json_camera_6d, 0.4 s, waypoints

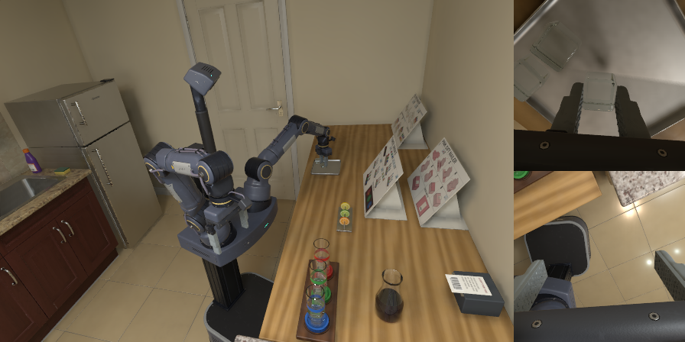R -72 185 849, 14 87 48, -59 46 -67, 110. L 439 -51 1962, 13 87 48, 48 37 -80, 31. Base. Camera 991, -13 -87 -48
{"right": {"position": [-0.072, 0.185, 0.849], "rotation": [0.798, 0.188, -0.572, -0.586, 0.459, -0.667], "gripper": 0.110}, "left": {"position": [0.439, -0.051, 1.962], "rotation": [0.867, -0.336, 0.369, 0.481, 0.368, -0.796], "gripper": 0.031}, "base": [0.000, 0.000, 0.000]}

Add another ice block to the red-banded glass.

{"right": {"position": [-0.071, 0.184, 0.849], "rotation": [0.798, 0.188, -0.572, -0.586, 0.459, -0.667], "gripper": 0.110}, "left": {"position": [0.430, -0.078, 1.931], "rotation": [0.883, -0.322, 0.342, 0.451, 0.379, -0.808], "gripper": 0.026}, "base": [0.000, 0.000, 0.000]}
